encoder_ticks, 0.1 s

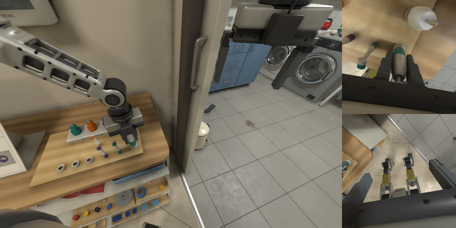R joints 129 28 -102 97 -55 93 -114, 394 -88 1169, 0 0 -100, 0 -100 0, 110. L joints -54 139 30 123 97 -49 104, 355 224 904, 0 0 -100, 63 -77 0, 25. Torso joints 427. Base. Camera 120 18 1303, 70 15 -70, 21 -98 0
3517,2367,887,3152,1419,3110,756,110,1434,3626,2392,3450,3155,1494,3231,25,427,0,0,2048

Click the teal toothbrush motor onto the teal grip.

3517,2367,887,3153,1419,3110,757,110,1440,3623,2393,3452,3161,1490,3228,0,427,0,0,2048
